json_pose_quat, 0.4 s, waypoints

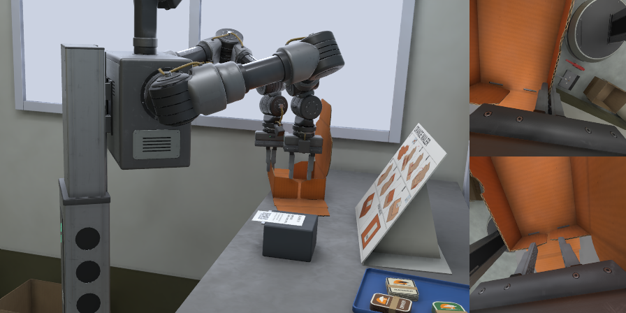R 509 -33 79, -1 1 -100, 94 -34 -2, 42. L 505 180 49, -2 -7 -100, -94 34 0, 3. Base. Camera -254 -1545 500, 34 92 -22, 94 -33 4
{"right": {"position": [0.509, -0.033, 0.079], "rotation": [0.010, -0.820, -0.573, 0.001], "gripper": 0.042}, "left": {"position": [0.505, 0.180, 0.049], "rotation": [0.028, 0.572, -0.819, 0.021], "gripper": 0.003}, "base": [0.000, 0.000, 0.000]}

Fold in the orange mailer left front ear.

{"right": {"position": [0.508, -0.049, 0.067], "rotation": [0.012, -0.821, -0.571, 0.009], "gripper": 0.045}, "left": {"position": [0.502, 0.163, 0.047], "rotation": [0.029, 0.571, -0.820, 0.018], "gripper": 0.000}, "base": [0.000, 0.000, 0.001]}
